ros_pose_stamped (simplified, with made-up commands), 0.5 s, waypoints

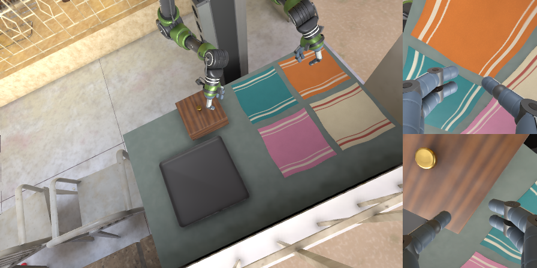R 294 -231 131, -1 1 -100, -59 81 1, 49, tips 0 -33 145, 12 32 147, -12 33 147. L 330 211 162, 0 0 -100, 91 41 0, 30, tips 0 24 145, 12 -23 147, -12 -23 147. Base. Camera 862 -343 1081, -43 -2 -90, 40 89 -20
right_pose: {position: {x: 0.2944, y: -0.2306, z: 0.1308}, orientation: {x: 0.308, y: -0.951, z: -0.004, w: 0.003}}
right_gripper: {position: 0.0488}
right_thumb: {thumb_x: 0.0000, thumb_y: -0.0335, thumb_z: 0.1454}
right_index: {index_x: 0.0115, index_y: 0.0323, index_z: 0.1467}
right_middle: {middle_x: -0.0115, middle_y: 0.0326, middle_z: 0.1466}
left_pose: {position: {x: 0.3300, y: 0.2109, z: 0.1616}, orientation: {x: -0.541, y: -0.841, z: -0.001, w: 0.000}}
left_gripper: {position: 0.0303}
left_thumb: {thumb_x: 0.0000, thumb_y: 0.0242, thumb_z: 0.1454}
left_index: {index_x: 0.0115, index_y: -0.0230, index_z: 0.1465}
left_middle: {middle_x: -0.0115, middle_y: -0.0234, middle_z: 0.1467}
base: {forward: 0.0000, left: 0.0000, turn_left: 0.000}

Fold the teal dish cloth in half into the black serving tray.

right_pose: {position: {x: 0.3029, y: -0.1728, z: 0.1275}, orientation: {x: 0.482, y: -0.876, z: -0.004, w: -0.001}}
right_gripper: {position: 0.0557}
right_thumb: {thumb_x: 0.0000, thumb_y: -0.0373, thumb_z: 0.1454}
right_index: {index_x: 0.0115, index_y: 0.0362, index_z: 0.1467}
right_middle: {middle_x: -0.0115, middle_y: 0.0358, middle_z: 0.1466}
left_pose: {position: {x: 0.3278, y: 0.1995, z: 0.1521}, orientation: {x: -0.560, y: -0.828, z: -0.001, w: 0.000}}
left_gripper: {position: 0.0365}
left_thumb: {thumb_x: 0.0000, thumb_y: 0.0275, thumb_z: 0.1454}
left_index: {index_x: 0.0115, index_y: -0.0262, index_z: 0.1465}
left_middle: {middle_x: -0.0115, middle_y: -0.0265, middle_z: 0.1467}
base: {forward: 0.0001, left: 0.0001, turn_left: 0.000}
